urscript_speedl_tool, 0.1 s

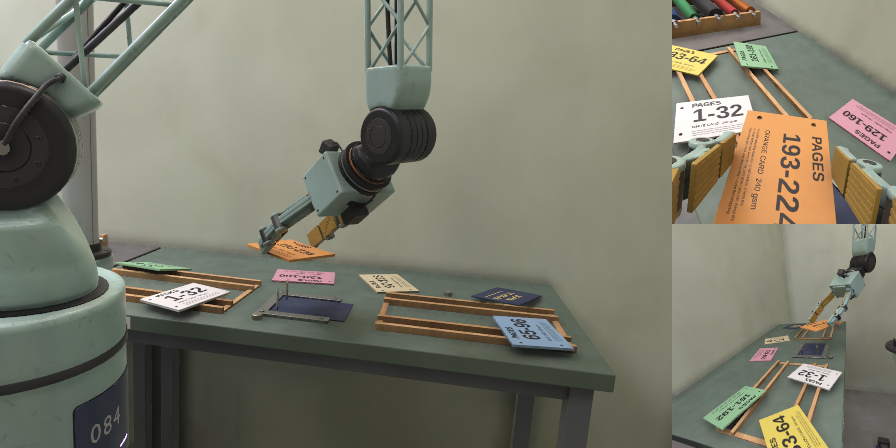R -74 213 1034, -49 62 61, 78 0 63, 104. Base. Camera 369, 1 17 99, 100 -5 0

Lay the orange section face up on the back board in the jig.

speedl(in_tool([0.000, 0.000, 0.000, 0.00, 0.00, 0.00]), a=5)
rq_move(119)
set_base([0.225, -0.028, 0.44])
